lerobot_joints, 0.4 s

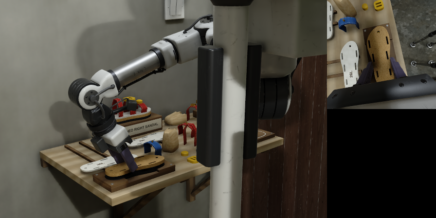R joints 25 101 -104 121 -91 99 172, 605 126 884, 10 -44 -89, -98 -22 1, 48. Torso joints 651. Base. Camera -417 518 1328, 86 -43 -27, -45 -89 -3
{"j1.pos": 25.1, "j2.pos": 101.4, "j3.pos": -104.4, "j4.pos": 121.4, "j5.pos": -91.0, "j6.pos": 98.6, "j7.pos": 172.0, "grip.pos": 44, "t1.pos": 650.6, "forward.pos": 0.0, "left.pos": 0.0, "turn_left.pos": 0.0}

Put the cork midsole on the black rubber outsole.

{"j1.pos": 24.8, "j2.pos": 100.8, "j3.pos": -105.4, "j4.pos": 121.2, "j5.pos": -91.9, "j6.pos": 98.1, "j7.pos": 172.2, "grip.pos": 40, "t1.pos": 650.5, "forward.pos": 0.2, "left.pos": 0.0, "turn_left.pos": 0.0}
